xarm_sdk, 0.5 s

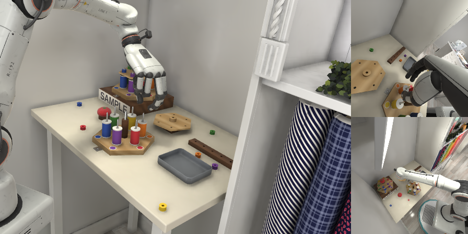R 593 -164 141, -3 1 -100, -35 -94 0, 44, tips 21 34 177, 34 99 178, 9 99 178, -14 57 94, -31 55 85. Camera -412 -619 587, 86 30 -41, 37 -92 12
arm.set_servo_cartesian([592.8, -164.0, 141.4, 179.7, 1.9, -20.6])
arm.set_gripper_position(273)
arm.move_thumb(21.2, 34.0, 176.6)
arm.move_index(33.5, 99.2, 177.9)
arm.move_middle(8.8, 98.9, 178.1)
arm.move_ring(-13.9, 56.9, 93.5)
arm.move_little(-30.6, 55.1, 84.9)

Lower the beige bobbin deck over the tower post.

arm.set_servo_cartesian([691.0, -198.1, 107.1, 180.0, 0.3, -0.4])
arm.set_gripper_position(276)
arm.move_thumb(21.3, 33.5, 176.7)
arm.move_middle(8.7, 98.2, 178.1)
arm.move_ring(-14.0, 56.9, 93.4)
arm.move_little(-30.3, 55.0, 85.1)
